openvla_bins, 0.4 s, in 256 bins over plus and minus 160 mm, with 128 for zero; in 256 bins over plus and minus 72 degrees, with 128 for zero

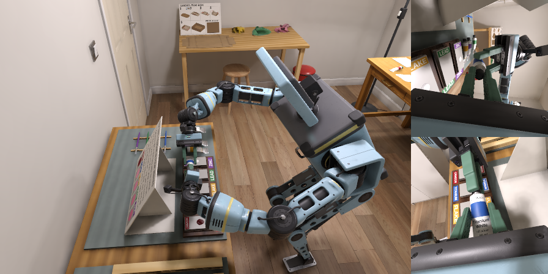R -67 108 1190, 6 97 -22, -100 5 -4, 33. L -65 134 1146, -6 -45 89, 25 -87 -43, 16. Base. Camera 972, -1 -78 -63

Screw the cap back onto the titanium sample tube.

128 128 128 128 128 128 73 128 128 128 123 87 207 32 128 128 128
